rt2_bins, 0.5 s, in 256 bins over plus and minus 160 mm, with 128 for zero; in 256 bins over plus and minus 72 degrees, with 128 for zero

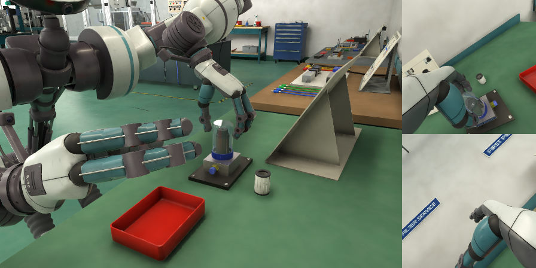R 755 -131 251, 41 91 5, 83 -39 40, 119, tips 21 -13 152, 30 130 154, 6 130 155. L 567 217 123, -2 1 -100, -95 -30 1, 62, tips 21 -17 153, 34 -99 155, 9 -99 154. Camera 1020 -345 393, -64 68 -37, 73 68 -2

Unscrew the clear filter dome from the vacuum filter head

0 128 128 128 128 128 128 0 128 128 128 128 128 128 128 128 128 129 128 129 127 127 53 123 128 128 128 128 128 128 128 128 128
